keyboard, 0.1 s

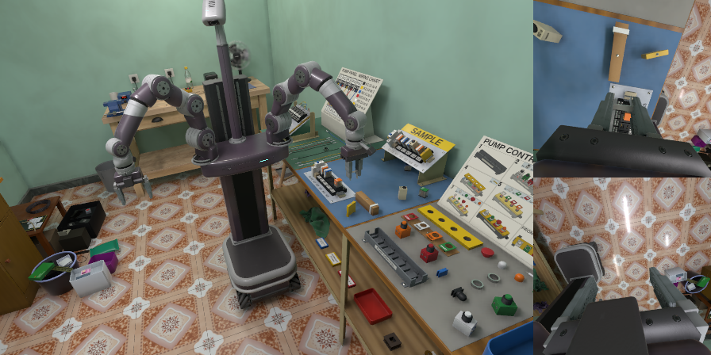R -589 637 1011, 0 100 0, -95 0 -32, 94. L 290 647 1072, 1 100 -1, -96 0 -30, 32. Base. Camera 776, -5 51 86, 99 10 0

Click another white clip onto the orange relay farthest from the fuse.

L> a13 f1 w15 x30
